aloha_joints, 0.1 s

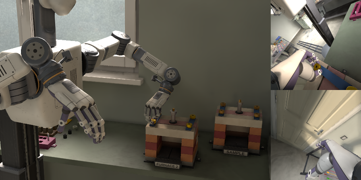R joints 99 89 -65 125 -92 88 -145, 420 -380 491, 0 0 -100, 100 0 0, 96, tips 15 -12 123, 21 106 124, 4 106 125, -13 107 122, -28 104 102. L joints 67 96 -90 105 122 -80 -115, 293 443 203, 0 0 -100, 42 91 0, 17, tips 20 -30 124, 25 -63 125, 4 -61 125, -10 -43 56, -22 -42 51. Torso joints 819. Base. Camera 929 -1181 896, -39 87 -30, 91 41 0
[1.170, 1.671, -1.577, 1.838, 2.133, -1.391, -2.008, 0.17, 0.020, -0.030, 0.124, 0.025, -0.063, 0.125, 0.004, -0.061, 0.125, -0.010, -0.043, 0.056, -0.022, -0.042, 0.051, 1.731, 1.556, -1.131, 2.175, -1.602, 1.538, -2.523, 1.00, 0.015, -0.012, 0.123, 0.021, 0.106, 0.124, 0.004, 0.106, 0.125, -0.013, 0.107, 0.122, -0.028, 0.104, 0.102, 0.819, 0.000, 0.000, 0.000]

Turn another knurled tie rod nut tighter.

[1.169, 1.637, -1.563, 1.835, 2.094, -1.459, -2.072, 0.02, 0.012, -0.064, 0.109, 0.021, -0.044, 0.118, 0.005, -0.046, 0.117, -0.011, -0.042, 0.056, -0.021, -0.041, 0.051, 1.731, 1.558, -1.131, 2.175, -1.601, 1.537, -2.524, 1.00, 0.015, -0.012, 0.123, 0.021, 0.106, 0.124, 0.004, 0.106, 0.125, -0.013, 0.107, 0.122, -0.028, 0.104, 0.102, 0.819, 0.000, 0.000, 0.000]
